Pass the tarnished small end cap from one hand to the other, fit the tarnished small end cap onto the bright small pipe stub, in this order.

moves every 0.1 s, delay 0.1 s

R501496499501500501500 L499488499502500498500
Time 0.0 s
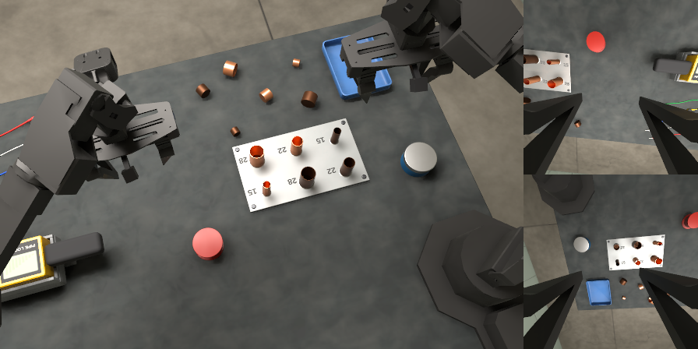C569 R543636335501600499405500468066 L453653315500600500405500468066

R498499500501501501500
R495503501501504501496
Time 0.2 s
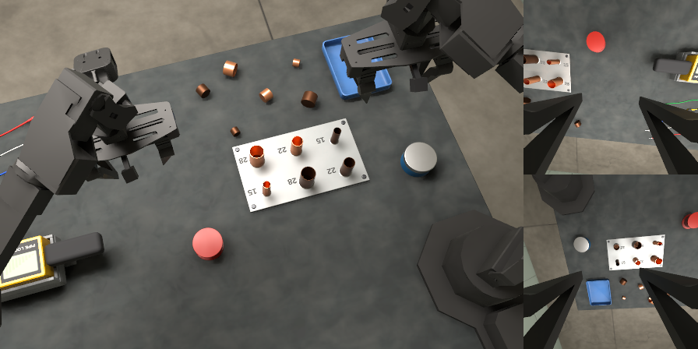C569 R543636335501600499405500468066 L453653315500600500405500468066

R488511503500508501500
R480520505500512501497
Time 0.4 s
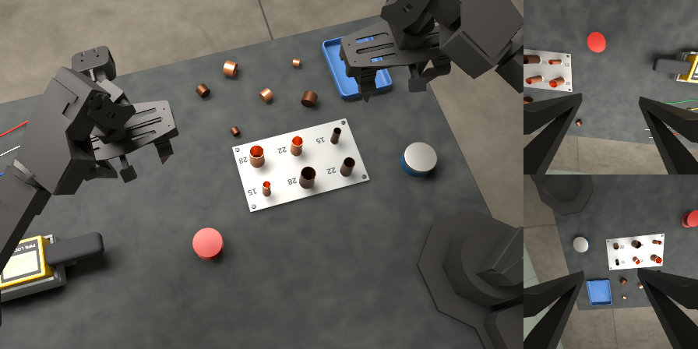C569 R542636335500600500404500471062 L453652315500600500405500468066

R471528508499516501500
R464533511500520502496
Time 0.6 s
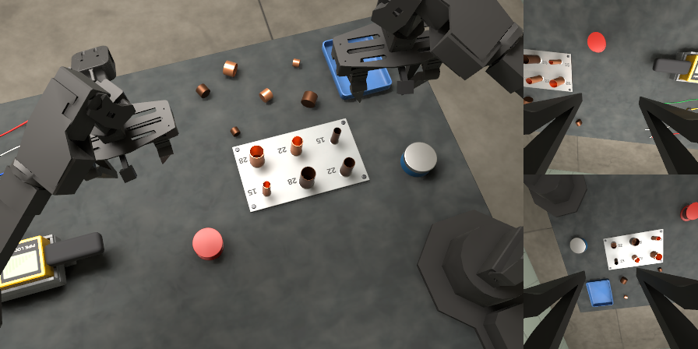C569 R539639336500600500403500477059 L453652315500600500405500468066

R460536513500523502500
R458537514500524502497
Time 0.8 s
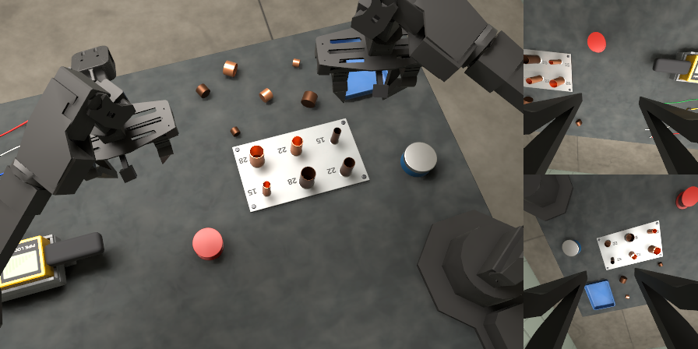C569 R534644338499600500401499489055 L453652315500600500405500468066

R457538514500525502500
R456537514500525503496
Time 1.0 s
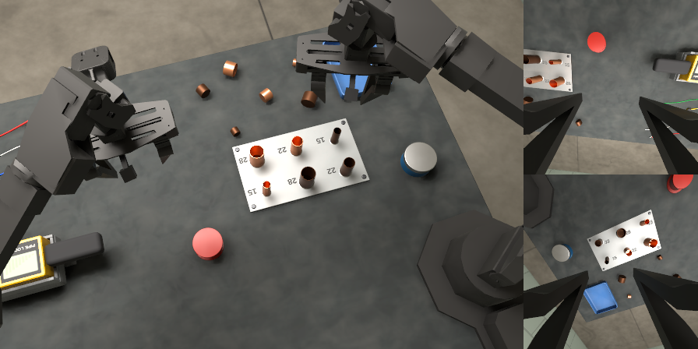C569 R528650340498600500400499503052 L453652315500600500405500468066

R455535515500525503500
R454534515500524504497
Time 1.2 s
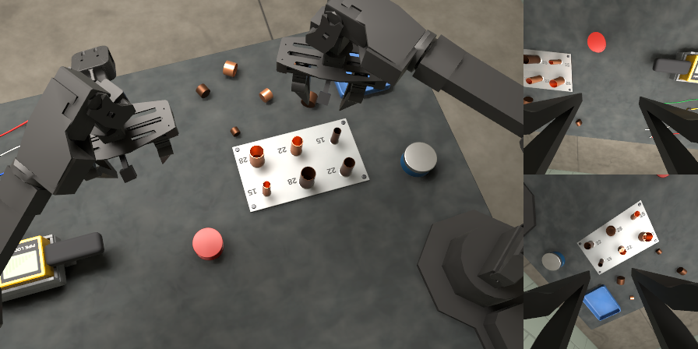C569 R520658343498600500402498520048 L453652315500600500405500468066

R454534515500524503500
R454535515501524503496
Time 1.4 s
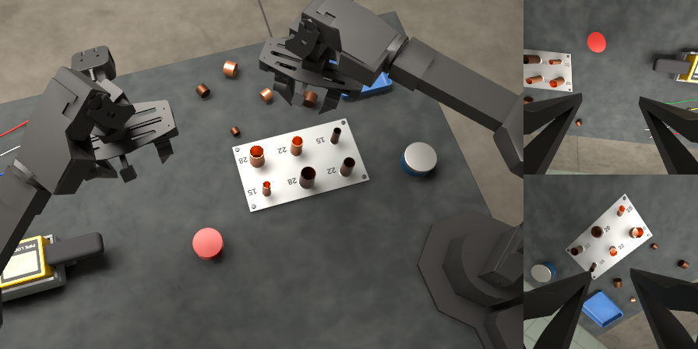C569 R515663344497600499405497530045 L453652315500600500405501468066

R454535515501525503500
R454535515501525503496
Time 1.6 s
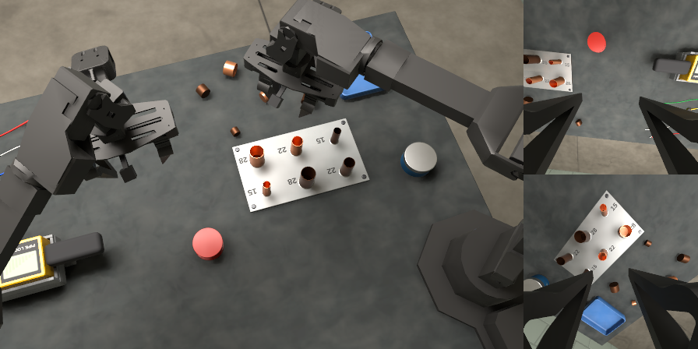C569 R509669346497600500410497543041 L453652315500600500405501468066

R455534516501525503500
R455533516501524503497
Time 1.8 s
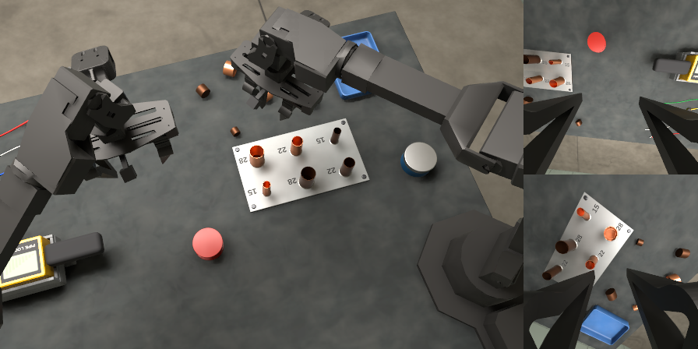C569 R502675349496600500417497556037 L453652315500600500405501468066

R457534516501523503500
R460535515501521503500
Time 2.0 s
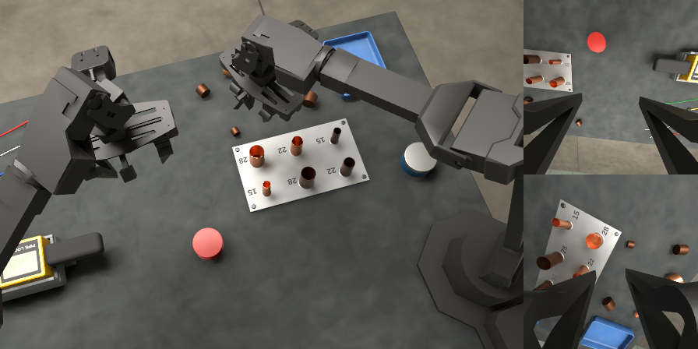C569 R496681351495600500425496567034 L453652315501600500405501468066

R467536512501517502500
R475535510501512502500
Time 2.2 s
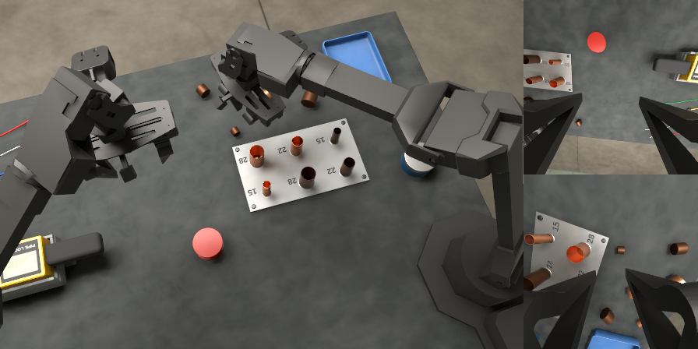C569 R491687353495600501434496575034 L453652315501600500405501468066

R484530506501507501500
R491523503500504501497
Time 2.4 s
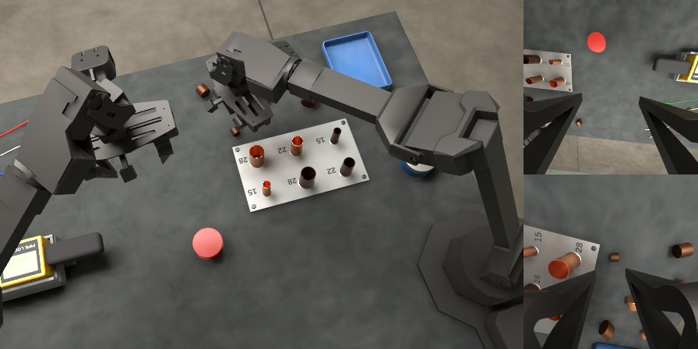C569 R487695354496600501440497580034 L453652315501600500405501468066

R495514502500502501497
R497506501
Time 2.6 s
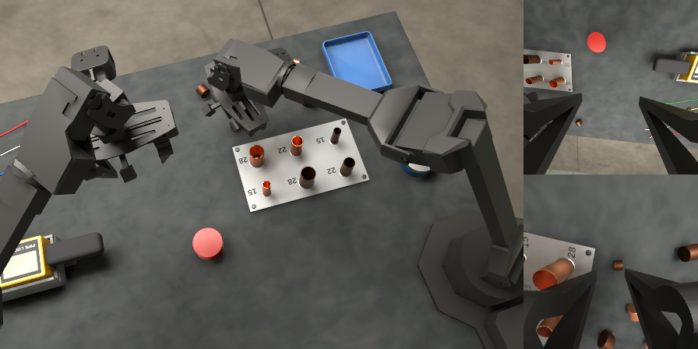C569 R487698354496600501441497581031 L453652315501600500405501468066

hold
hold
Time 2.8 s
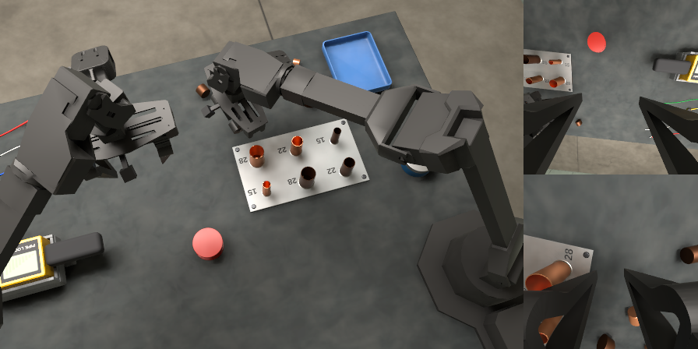C569 R486699355496600501441497581031 L453652315500600500405501468066

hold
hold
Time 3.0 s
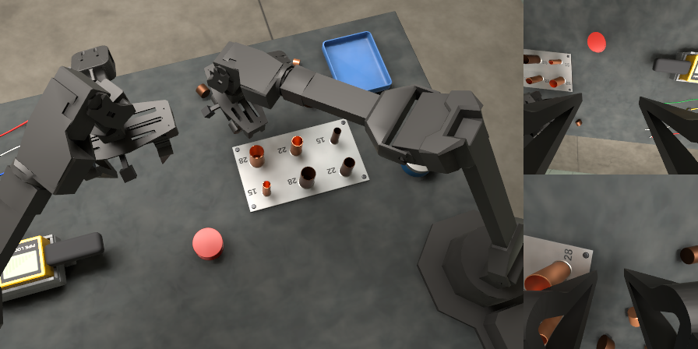C569 R486699355496600501441497581031 L453652315500600500405501468066

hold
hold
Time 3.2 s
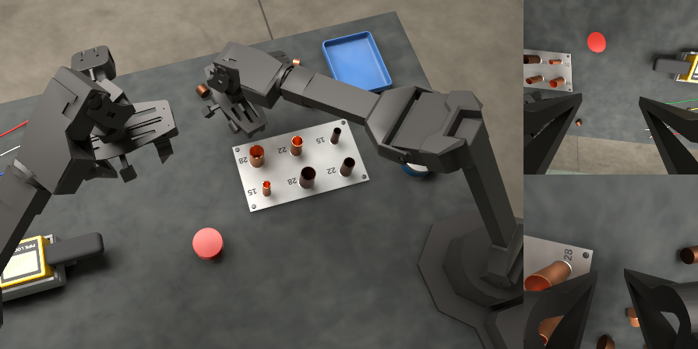C569 R486699355496600501441497581031 L453652315500600500405501468066

R499496504501500501503
R499494510501500501505
R499492518
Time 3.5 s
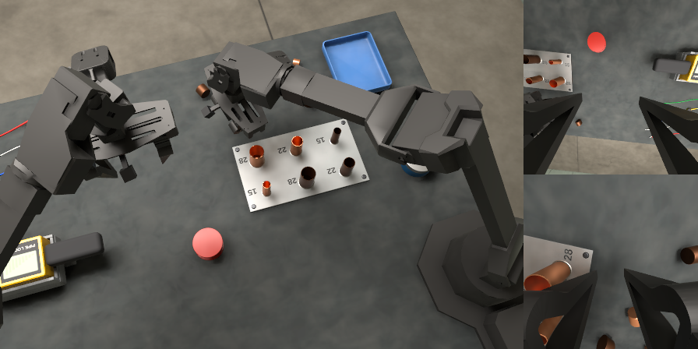C569 R486700355496600501441497581031 L453652315500600500405501468066

R500490527502500501508
R500489531
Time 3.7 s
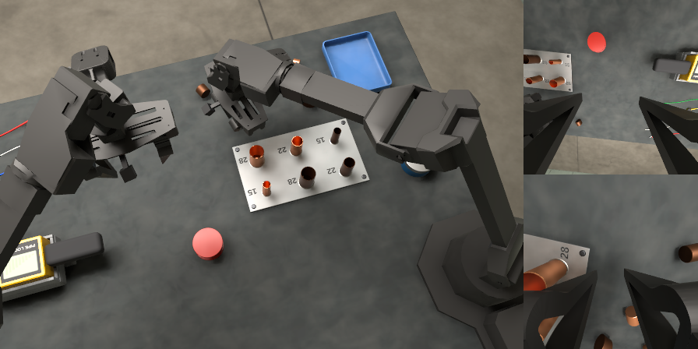C569 R487699358496600501441497580039 L453652315500600500405501468066

R501490532
R501491528501500501500
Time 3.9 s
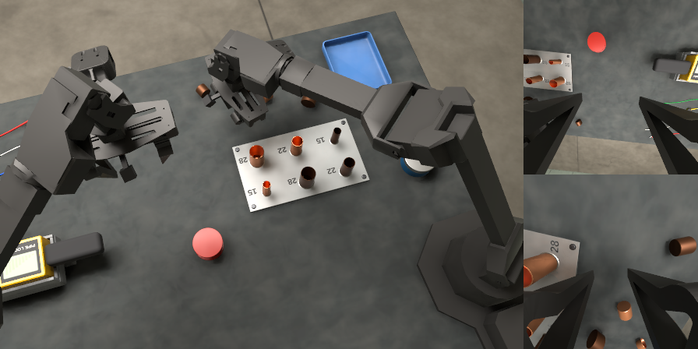C569 R487699361496600501441497580039 L453652315500600500405501468066

R501492522
hold
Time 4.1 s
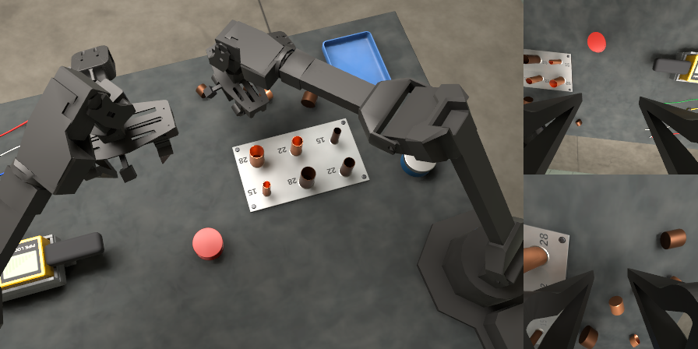C569 R487698366496600501440497580039 L453652315500600500405501468066

hold
R498492505
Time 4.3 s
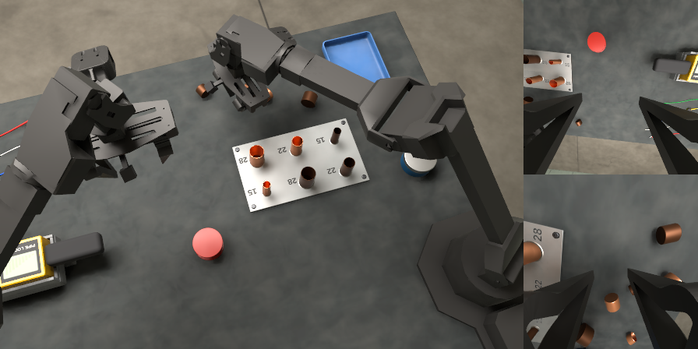C569 R488698367496600501441497580039 L453652315500600500405501468066

hold
R498492504501499502500
R499493505501498502500
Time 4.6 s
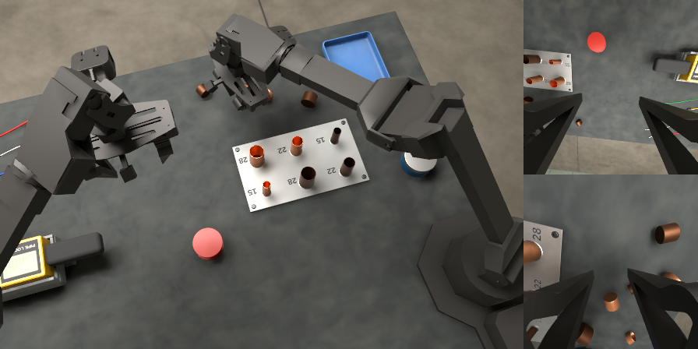C569 R488698367496600501440497580039 L453652315500600500405501468066

R499493507501496502500
R500494511502493502500
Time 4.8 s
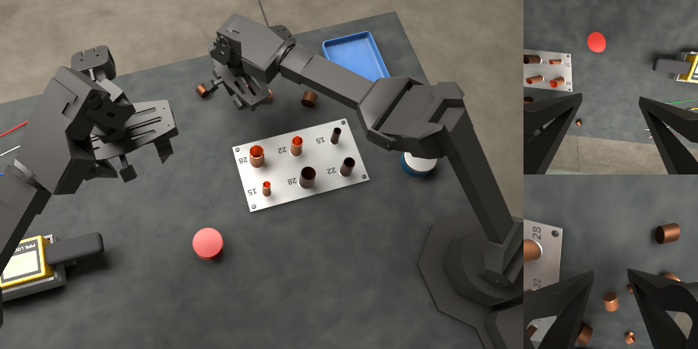C569 R488698367496600501439497579039 L453652315500600500405501468066

R502494515502489501496
R503494520502486501500
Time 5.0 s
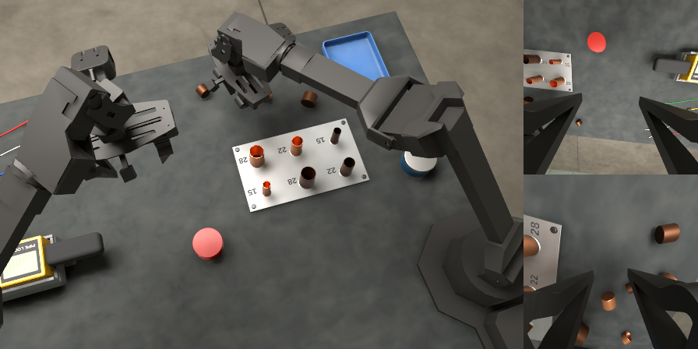C569 R488699369496600501435496576037 L453652315500600500405501468066

R505494523502483501495
R506494525502481501500
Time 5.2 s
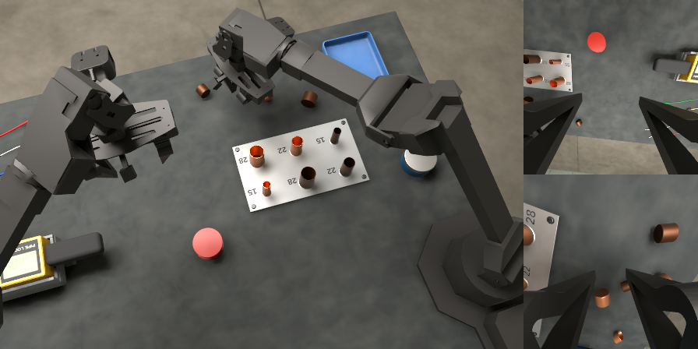C569 R489699371496600501430496571032 L453652315500600500405501468066

R506494526502481501500
R506494524502482501500
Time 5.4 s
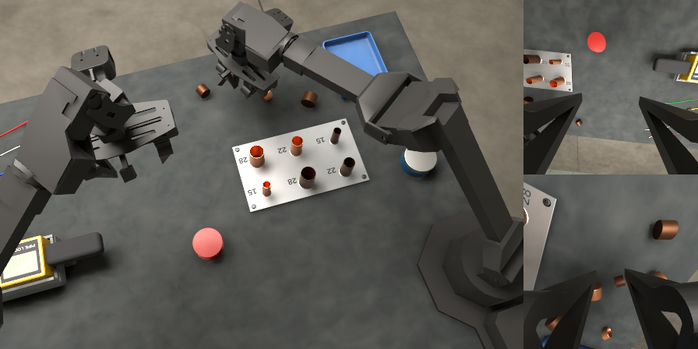C569 R490699374496600501422496563032 L453652315500600500405501468066

R505494522502484501500
R504494518502488501500
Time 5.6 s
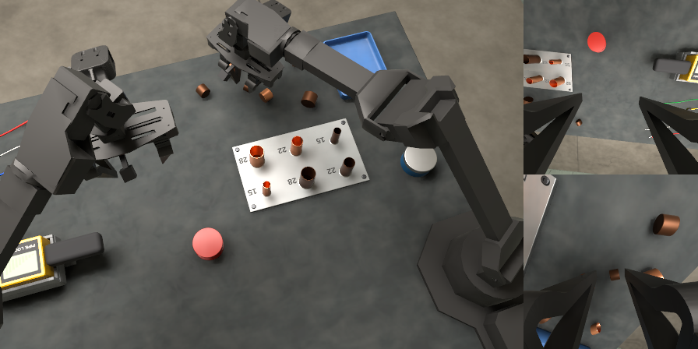C569 R491699377496600501416496555032 L453652315500600500405501468066

R502493514502491501497
hold
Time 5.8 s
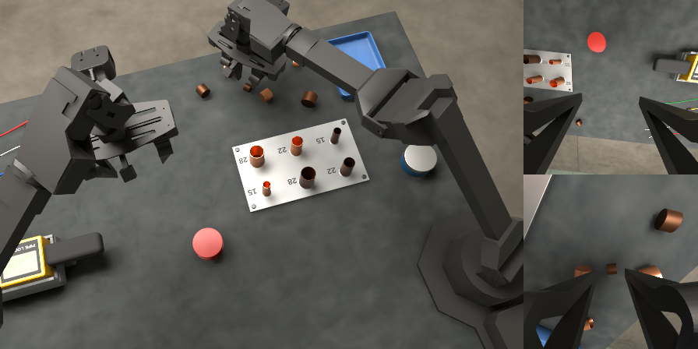C569 R492699380496600501412496548030 L453652315500600500405501468066

hold
R499492505
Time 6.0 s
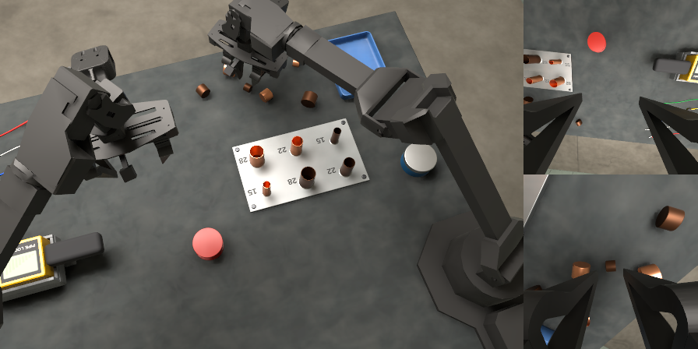C569 R492700381496600501411496546029 L453652315500600500405501468066

hold
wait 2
R500495503
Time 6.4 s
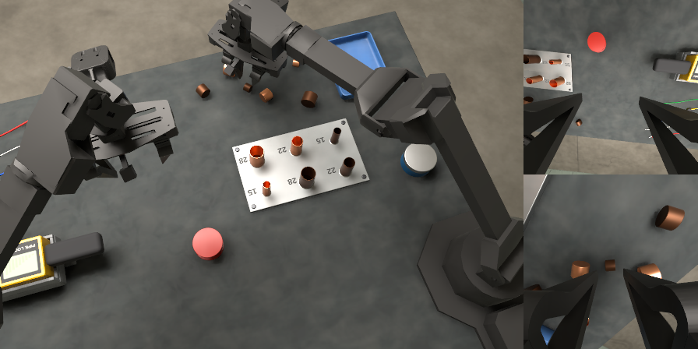C569 R492700381496600501411496546029 L453652315500600500405501468066

R500499502
R501504502501499501500
R502508502
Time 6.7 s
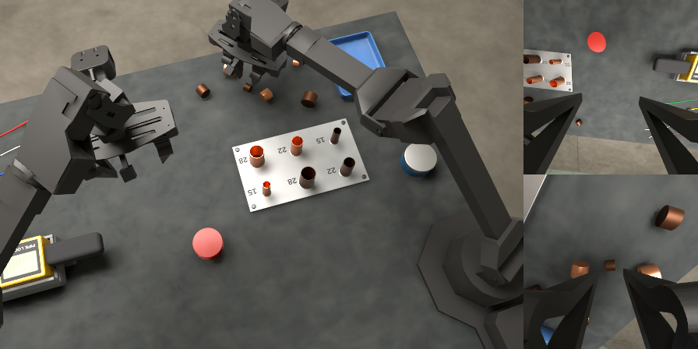C569 R492700381496600502411496546029 L453652315500600500405501468066

R502510502501499500500
R502512503
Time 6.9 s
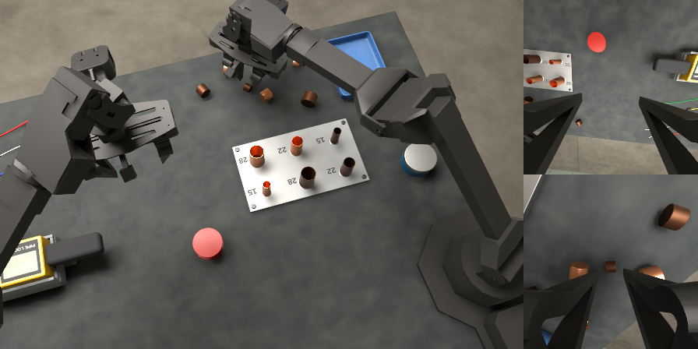C569 R492702381496600502411496545029 L453652315500600500405501468066

R501512503
R501510502
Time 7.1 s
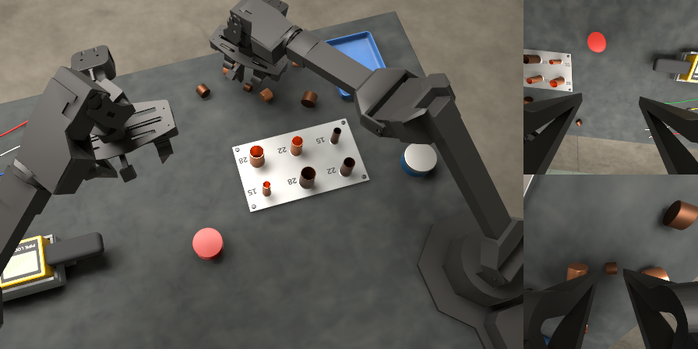C569 R492704381496600502411496545029 L453652315500600500405501468066

R500506502
R500503501
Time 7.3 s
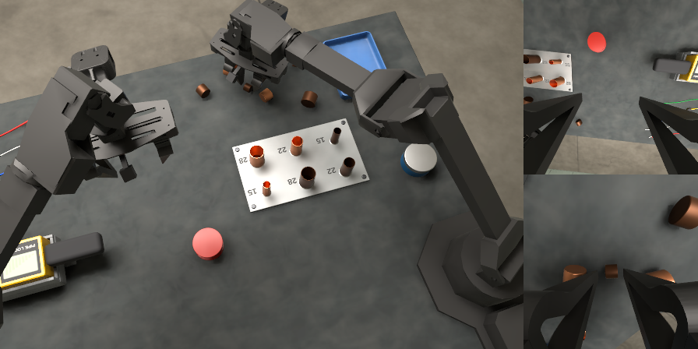C569 R492706381497600502411496545029 L453652315500600500405501468066

R500501502
hold
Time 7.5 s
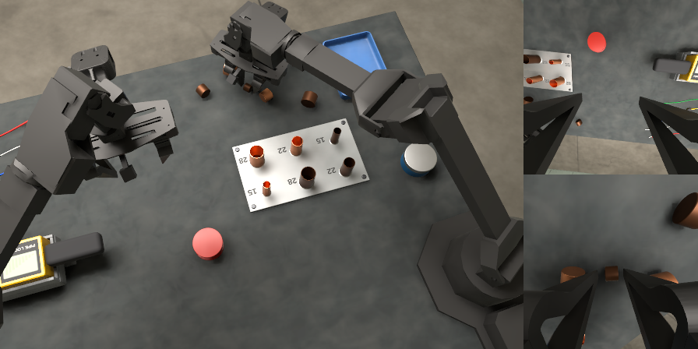C569 R492707381497600502411496545029 L453652315500600500405501468066

hold
hold
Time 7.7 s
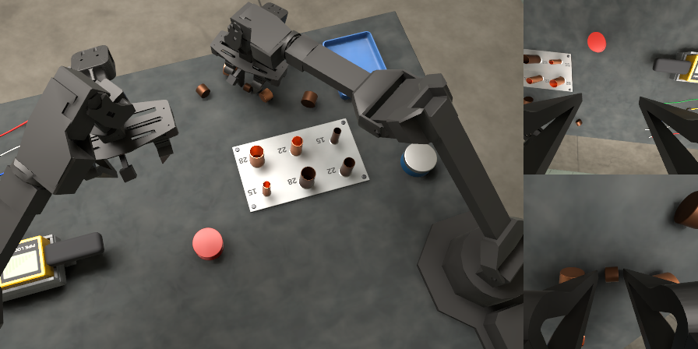C569 R492708381497600502411496545029 L453652315500600500405501468066

R500497501501500501481
hold
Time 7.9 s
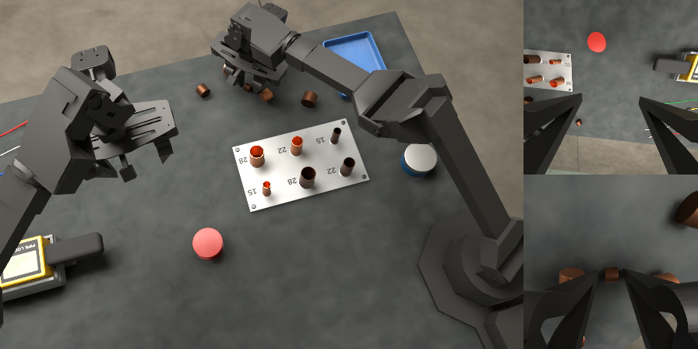C569 R492708381497600502411496545029 L453652315500600500405501468066

hold
R499494502
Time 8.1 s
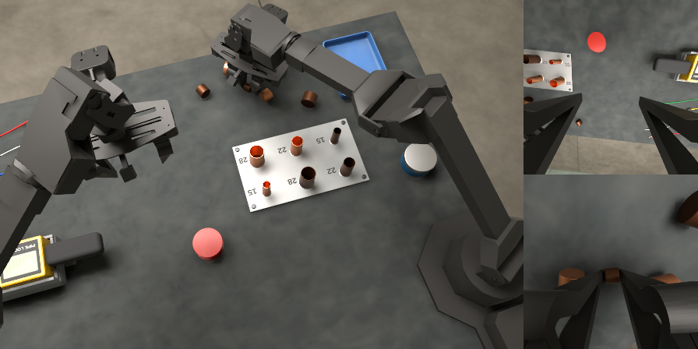C569 R493708381497600501411497545014 L453652315500600500405501468066

R499494502501500501495
hold
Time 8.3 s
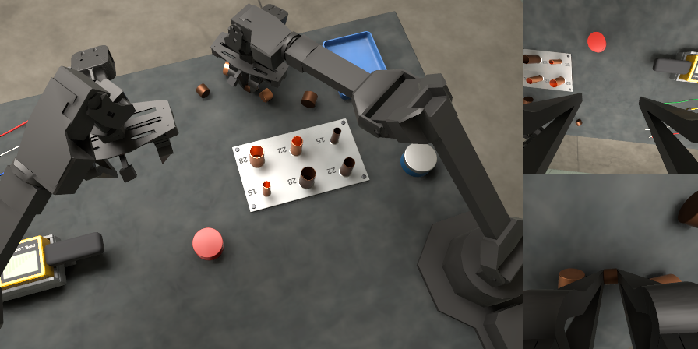C569 R493708381497600501411497545014 L453652315500600500405501468066

R499491502 L499492499502500499500
R498479504502500503500 L500485498504501498500
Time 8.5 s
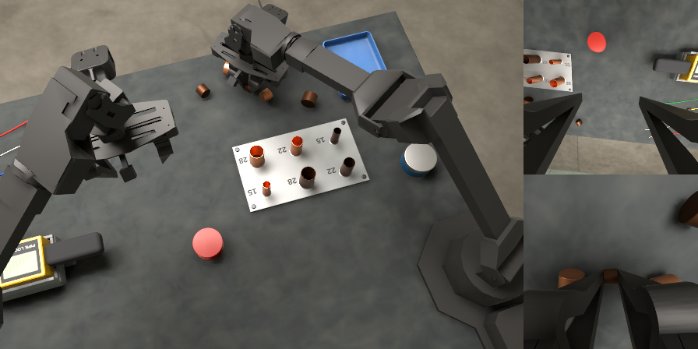C569 R493708381497600501411497545013 L453652315500600500405500468066

R496464505503500504500 L501477497508503497500
R496453504502502504500 L504468496512506495500
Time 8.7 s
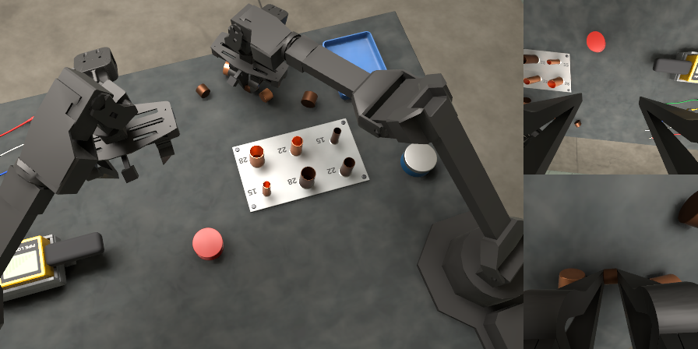C569 R493708381497600501411497545013 L453654315500600500405500468066

R496444502501504505500 L507463496515508494496
R497443498497507504500 L510468497516510495500
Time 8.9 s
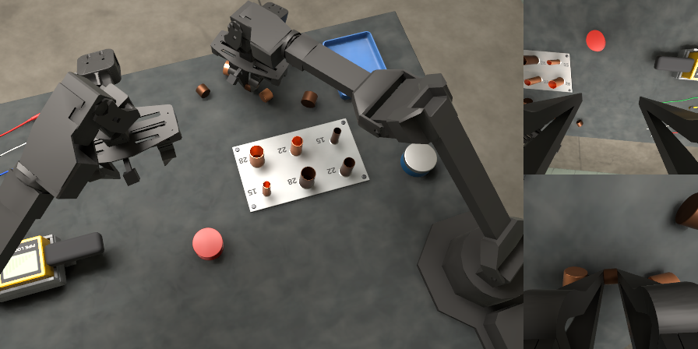C569 R493705380498600499411498546013 L455651315501600506404503472062

R499446493493510504500 L513475498517511497497
R501450488490513503500 L516478499518512497500
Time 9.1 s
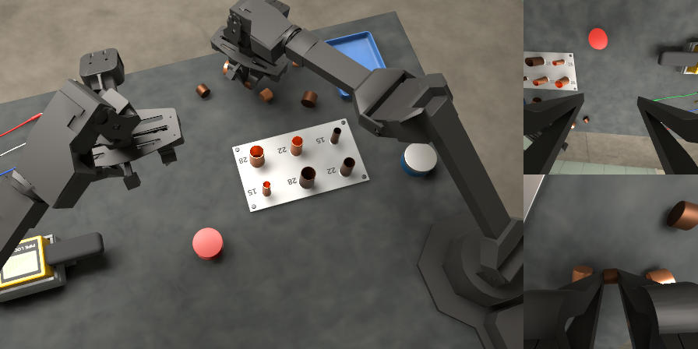C569 R493700379498600495413501550013 L457651315502599512403505478059

R502457484487515503500 L517479500519513497500
R503459481486517503500 L517479501519513496500
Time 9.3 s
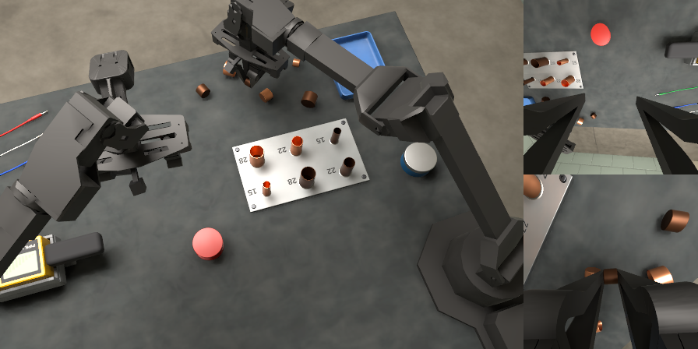C569 R494697377498599490416504555013 L459652316502599517402505483059

R502459480485517503500 L517478501519513496496
R502457479485517503500 L517478501519513496500
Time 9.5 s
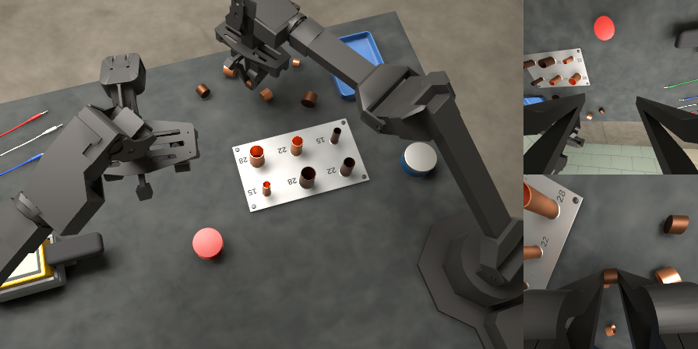C569 R494695373497598481422510562013 L462652316504597524401507490055

R502454479486517504500 L517479501519513497500
R503456479485517504500 L517479501519513497500
